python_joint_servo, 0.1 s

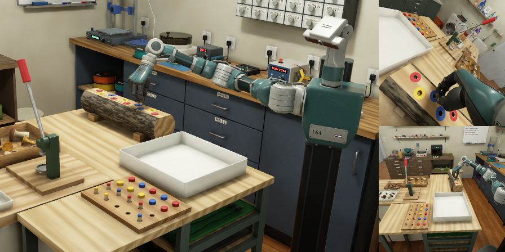R joints 92 127 -69 63 107 -87 -51, 78 -744 159, -1 0 -100, 98 -19 -1, 2, tips 16 37 124, 24 53 125, 6 55 125, -10 43 56, -22 42 51. Torso joints 615. Base. Camera 1940 121 800, -89 -31 -34, -35 93 6
arm.servo_j([1.611, 2.209, -1.201, 1.097, 1.861, -1.523, -0.890])
arm.gripper.move(0.002)
arm.move_thumb(0.016, 0.037, 0.124)
arm.move_index(0.024, 0.053, 0.125)
arm.move_middle(0.006, 0.055, 0.125)
arm.move_ring(-0.010, 0.043, 0.056)
arm.move_little(-0.022, 0.042, 0.051)
torso.move(0.615)
base.move(0.000, 0.000, 0.000)

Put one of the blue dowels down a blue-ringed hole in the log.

arm.servo_j([1.611, 2.209, -1.202, 1.103, 1.861, -1.520, -0.885])
arm.gripper.move(0.000)
arm.move_thumb(0.016, 0.045, 0.121)
arm.move_index(0.023, 0.050, 0.124)
arm.move_middle(0.006, 0.050, 0.123)
arm.move_little(-0.021, 0.041, 0.052)
